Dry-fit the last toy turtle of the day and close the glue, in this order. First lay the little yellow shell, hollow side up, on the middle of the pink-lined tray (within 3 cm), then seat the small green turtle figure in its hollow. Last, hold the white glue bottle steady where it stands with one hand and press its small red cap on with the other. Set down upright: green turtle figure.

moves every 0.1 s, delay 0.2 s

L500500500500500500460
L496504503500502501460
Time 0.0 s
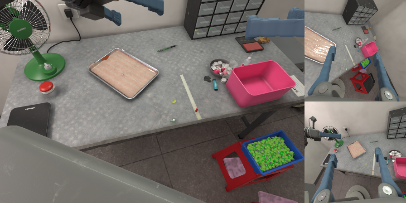C556 R554541320444543571582518554124e643571248 L492557356557560556582458463124e379551317

L491510508501505503460
L481520515501509506500
L473531521502514508500
L466540524503517509500
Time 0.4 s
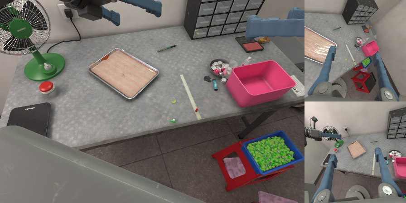C556 R553541320444543571582518554124e643571248 L490559357557561555582460460124e377551316

L464546523505519508500
L465550517507520505460
L468553510509520501460
L473555501510519497460
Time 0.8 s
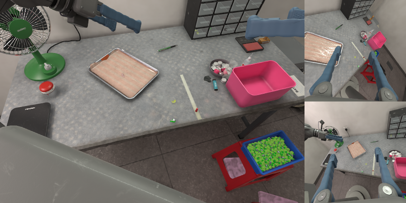C556 R554541320444543571582518554124e643571248 L479573365561566545575470442084e368550302

L480556493511516492460
L490552487510512489463
L498547483509508487500
L506539484508503489500
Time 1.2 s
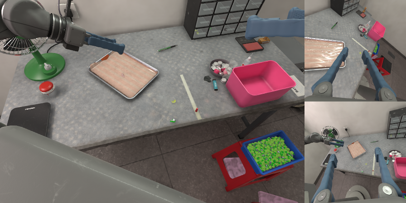C556 R554541320444543571582518554124e643571248 L471592365573558537559475423044e361543288

L511533486506499491500
L516528488505498492500
L517524491503496495500
L518521495503495497500
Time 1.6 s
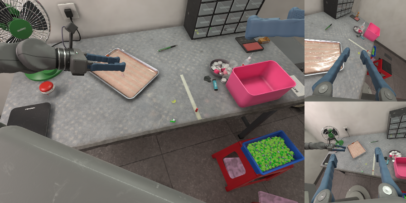C556 R554541320444543571582518554124e643571248 L473606359581544539553475419036e360544286

L518519497502494499500
L519518498501493500500
L522519502501490502500
L527524505500487505500e517535528
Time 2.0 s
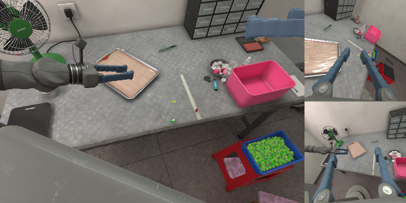C556 R553541320444543571582518554124e643571248 L479613358580539545556475421036e362550290

L531528507499484508500
L533530507498482510500
L534529508498481511500
L534529507497480511500
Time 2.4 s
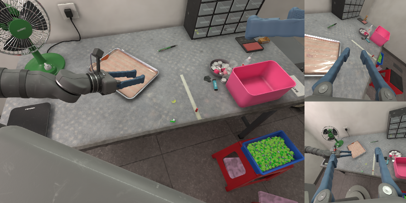C556 R553541320444543571582518554124e643571248 L489621360570544556569479431036e367560300

L534529507496480511500
L533529505496479511500
L534529503496479510500
L534529501495479509500
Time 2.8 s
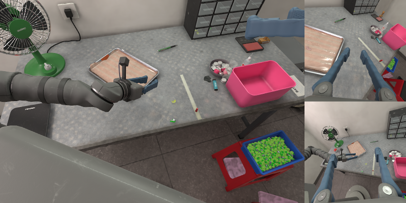C556 R553541320444543571582518554124e643571248 L501632362549554568585486449036e383580314

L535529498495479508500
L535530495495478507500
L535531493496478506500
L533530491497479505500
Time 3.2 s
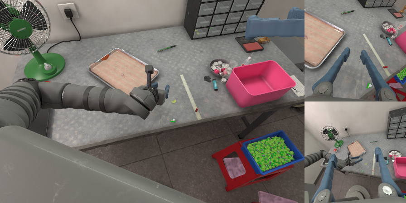C556 R553541320444543571582518554124e643571248 L512642362526563573596494471036e408600321

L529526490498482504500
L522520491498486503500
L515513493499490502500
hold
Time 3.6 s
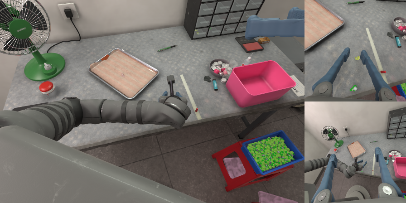C556 R553541320444543571582518554124e643571248 L523653359505567574600499494036e435616316

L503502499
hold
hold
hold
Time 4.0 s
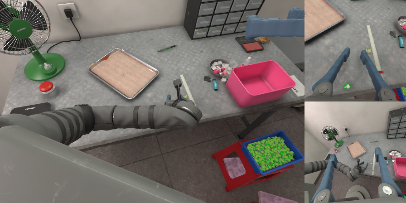C556 R553541320444543571582518554124e643571248 L526655358499568574600501501036e444621312

L508499504500503499500
L516499508500506499500
L528498515501510500500
L535498518501512500500
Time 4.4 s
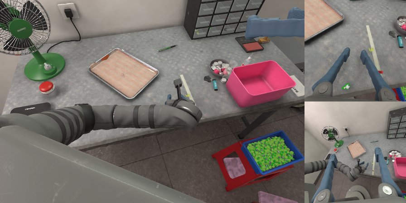C556 R554541320444543571582518554124e643571248 L527655359501567574600500499036e444620312

L535498517501512500500
L527498513501509499500
L516499508500506499500
hold
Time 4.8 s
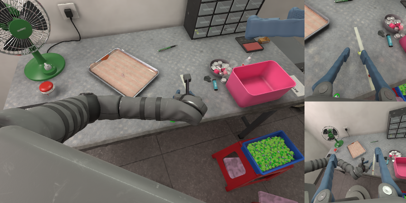C556 R553541320444543571582518554124e643571248 L538654365510566574599501487036e448614319

hold
hold
hold
L503500505
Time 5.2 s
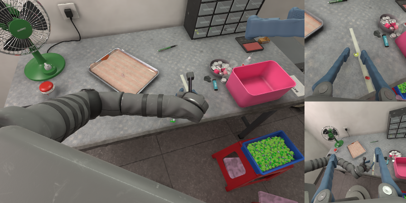C556 R553541320444543571582518554124e643571248 L541654366513566574599500483036e449612321

L506502510501500500500
L507508512
L506515510
L504517505
L502515502
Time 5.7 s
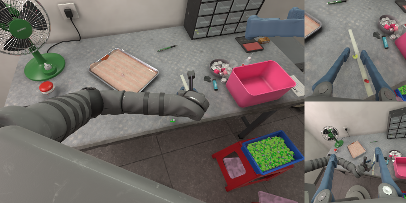C556 R554541320444543571582518554124e643571248 L542655369513566574599500483036e451611322

L500510500
hold
L500502500
L500501500500500500482
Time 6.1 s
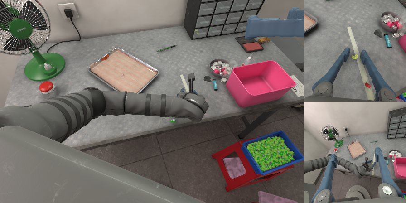C556 R553541320444543571582518554124e643571248 L543660370513566574599500483036e452612322

hold
hold
hold
hold
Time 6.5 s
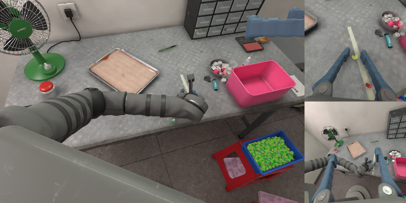C556 R553541320444543571582518554124e643571248 L543661370513566574599500483030e452612322

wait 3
L499492500
L497482501
L490470505500502500500e486490510
L481464510500504500500e475484515
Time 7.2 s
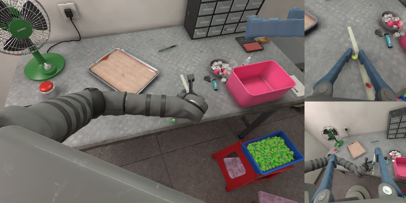C556 R554541320444543571582518554124e643571248 L543660370513566574599500483019e452612322

L467469517500508500500
L456479521500511500500
L447490525500514500500
L444496527500516500500
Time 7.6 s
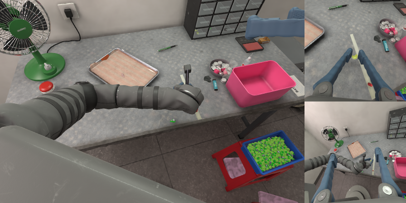C556 R554541320444543571582518554124e643571248 L538649373516566574598500479019e443607326

L442499528500517500500
L442500528500518500500
L441500527500518500500
L441500527499518500500
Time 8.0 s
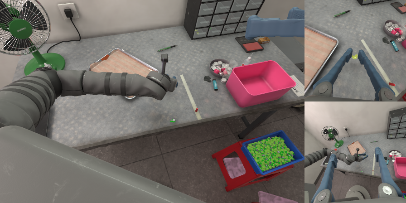C556 R554541320444543571582518554124e643571248 L519647382529566570592500462019e417595329

L441500527499517500500
L442500527499517499500
L442500527500518499500
L444499526500517499500
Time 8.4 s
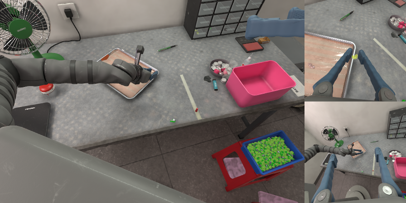C556 R553541320444543571582518554124e643571248 L498647391542566562582501443019e395580324

L457498520500513499500
L472498514500508499500
L485500508500505500500
L489501506500503500500
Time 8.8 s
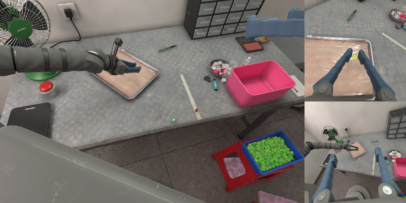C556 R553541320444543571582518554124e643571248 L479647399554566552570500428019e384566320

L490501504500503500500
L490502504500503500500
L490502505500503500500
L493503506500503500500e514474515
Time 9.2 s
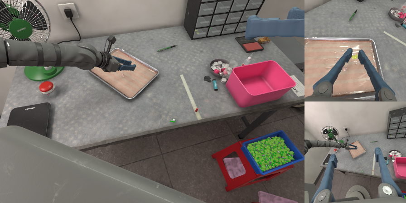C556 R553541320444543571582518554124e643571248 L474647401557566550566499425019e384561321

L493503506500503500500e523462522
L485504508500503501500e526460522
L478512509500504501500e521476517
L476522508499504501500e514498510
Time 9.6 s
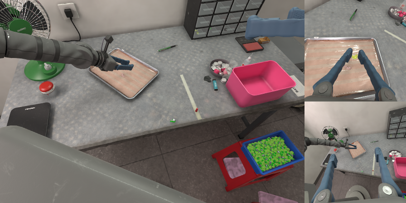C556 R554541320444543571582518554124e643571248 L472648403559565548563499422019e388553326

L483528505499503501500e508515505
L491525503e503520502
L496519501e500518499
L498513500
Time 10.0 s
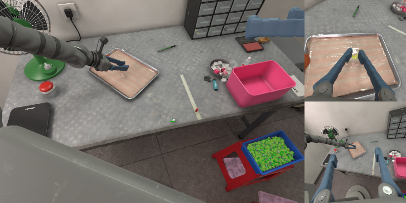C556 R554541320444543571582518554124e643571248 L464654406561566545560500420019e394549331

hold
hold
hold
hold
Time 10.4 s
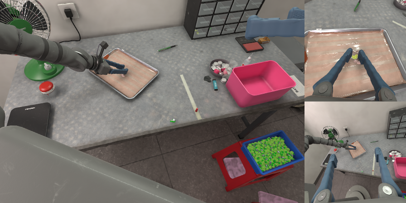C556 R553541320444543571582518554124e643571248 L463659406560566545560500420019e394554331

L500500500500500500511
hold
hold
hold
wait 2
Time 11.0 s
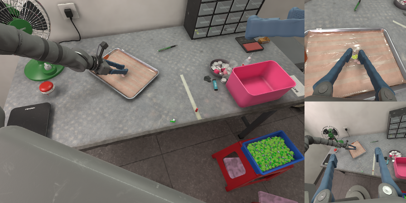C556 R553541320444543571582518554124e643571248 L463660406560566545560500420020e394554331

L501497500
L500489500
L502479498e492486495
L505467493500501500500e487478491
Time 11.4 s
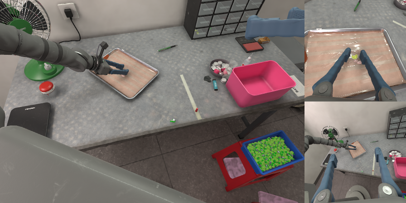C556 R553541320444543571582518554124e643571248 L463659406560566545560500420030e394554331

L513463484500502500500
L525471470500504500500
L534484458499505500500
L540494451499506500500
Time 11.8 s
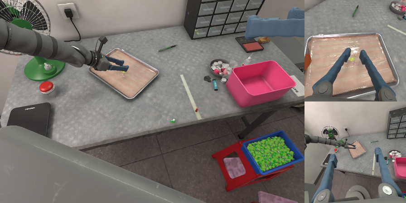C556 R553541320444543571582518554124e643571248 L465650404561566545559500419030e390547328

L542498448499506500500
L543500446500506501500
L543500446500506501500e494525493
L542499447500506500500e498525496
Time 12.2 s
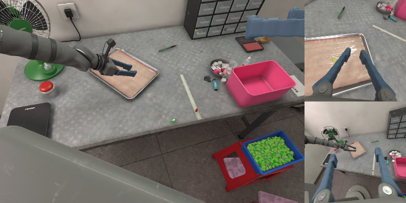C556 R553541320444543571582518554124e643571248 L478646389563566540554500416030e386548324

L542499447500507500500e503523500
L543499447500507500500
L543500447499506500500
L542500447499506500500
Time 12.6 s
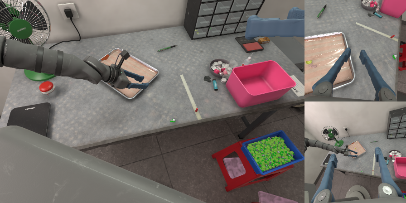C556 R553541320444543571582518554124e643571248 L493646370565567536548501412030e385557323

L542500447499506500500
L543499447500506500500
L542502448500506500500
L538509453500506500500
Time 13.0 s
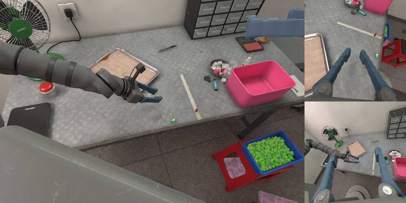C556 R553541320444543571582518554124e643571248 L508646352567568531541500409030e390564326

L531516461
L519520476499503500500
L509519488
hold
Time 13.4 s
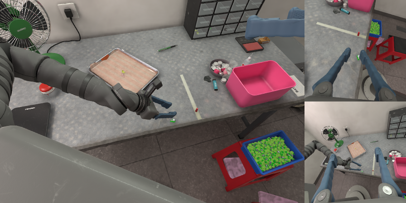C556 R553541320444543571582518554124e643571248 L522648336568568526535500406030e401573331

hold
L500501500
hold
hold
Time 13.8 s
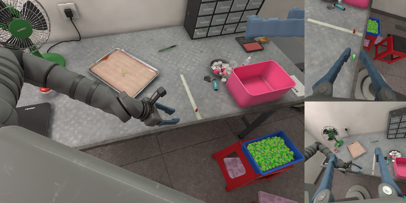C556 R554541320444543571582518554124e643571248 L524653333569568525534500406030e403577331

L502504500
L503509501
L505513502
L506515503
L506514502
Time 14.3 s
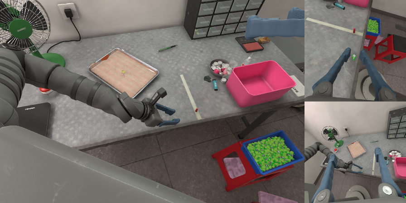C556 R554541320444543571582518554124e643571248 L525655333569568525534500406030e404578331

L504512502
L502507501501500500500
L501503501
hold
